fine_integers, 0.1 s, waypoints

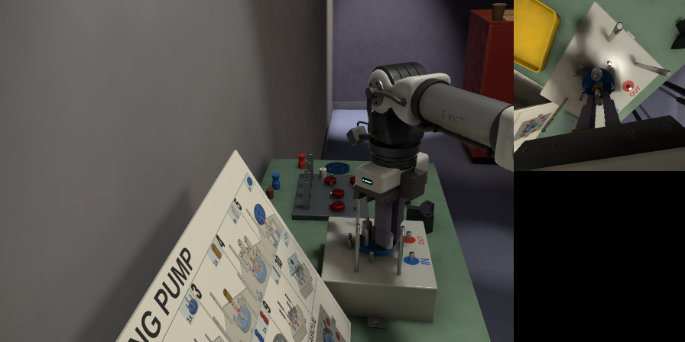R 593 30 944, 1 0 -100, -63 -77 -1, 15. Base. Camera 645 715 1348, 19 -90 -40, -98 -18 -5
59261,3028,94432,-29553,10523,-65,1468,0,0,0

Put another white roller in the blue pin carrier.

59256,3033,94410,-29657,10553,38,2168,34,-10,1
